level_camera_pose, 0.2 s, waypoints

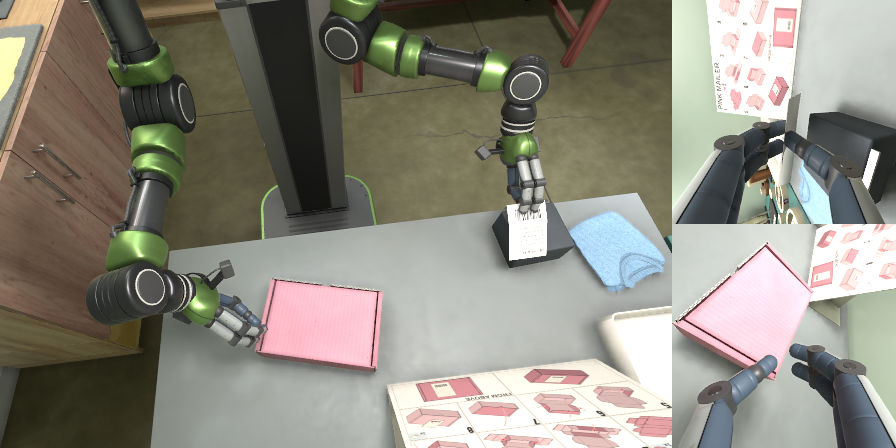R -180 680 146, 66 71 -25, 35 -58 -74, 14, tips 0 -16 146, 12 14 147, -12 15 147. L 342 659 371, 11 41 -91, -4 91 41, 0, tips 0 8 145, 12 -5 146, -12 -5 146. Base. Camera 819, -4 89 46, 100 5 0
R455670286566571475535442426014t500500500i500500500m500500500 L586665343511541409496591541000t500500500i500500500m500500500 B500500500

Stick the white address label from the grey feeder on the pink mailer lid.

R455670286566571476535442426014m500499500 L578665326506540409498592540000t500493497i500506498m500506498
